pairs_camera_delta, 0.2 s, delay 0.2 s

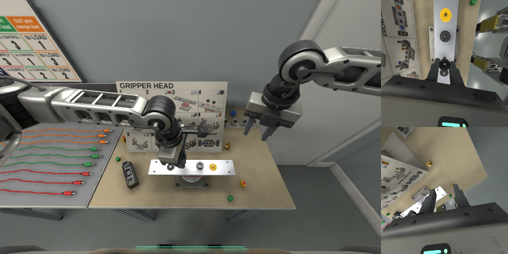R 200 20 390, 0 66 75, 91 32 -28, 42. L -29 112 422, 17 67 72, -20 74 -64, 24. Base. Head 0 49. Camera 1360, 0 -66 -75

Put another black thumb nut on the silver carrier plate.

L: position x=+6 y=+10 z=+9 rotation rx=+0.0 ry=-0.7 rz=+0.0 grip=-24 | base forward=+0 left=+0 turn_left=+0.0 | head pan=+0.0 tilt=-0.1
